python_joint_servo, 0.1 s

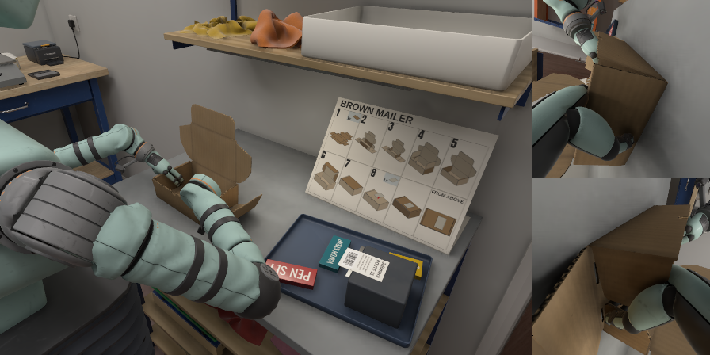R joints 42 36 -53 112 35 -65 -9, 496 -40 823, 72 -14 -68, 9 99 -11, 2, tips 12 30 105, 18 45 106, 2 44 104. L joints 26 40 -18 100 99 -68 -60, 501 167 819, 45 -21 -87, 5 98 -21, 5, tips 10 -33 102, 18 -49 104, 4 -52 104. Torso joints 225. Base. Camera -60 -647 1415, 66 53 -52, 62 -78 -1
right.servo_j([0.737, 0.623, -0.932, 1.963, 0.612, -1.126, -0.153])
right.gripper.move(0.002)
right.move_thumb(0.012, 0.030, 0.105)
right.move_index(0.018, 0.045, 0.106)
right.move_middle(0.002, 0.044, 0.104)
left.servo_j([0.446, 0.707, -0.319, 1.748, 1.735, -1.184, -1.042])
left.gripper.move(0.005)
left.move_thumb(0.010, -0.033, 0.102)
left.move_index(0.018, -0.049, 0.104)
left.move_middle(0.004, -0.052, 0.104)
torso.move(0.225)
base.move(0.000, 0.000, 0.000)

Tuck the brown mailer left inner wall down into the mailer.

right.servo_j([0.740, 0.622, -0.932, 1.958, 0.612, -1.123, -0.156])
right.gripper.move(0.014)
right.move_thumb(0.013, 0.022, 0.104)
right.move_index(0.018, 0.055, 0.105)
right.move_middle(0.002, 0.053, 0.104)
left.servo_j([0.439, 0.685, -0.321, 1.718, 1.725, -1.174, -1.091])
left.gripper.move(0.001)
left.move_thumb(0.014, -0.043, 0.099)
left.move_index(0.017, -0.041, 0.101)
left.move_middle(0.004, -0.050, 0.103)
torso.move(0.224)
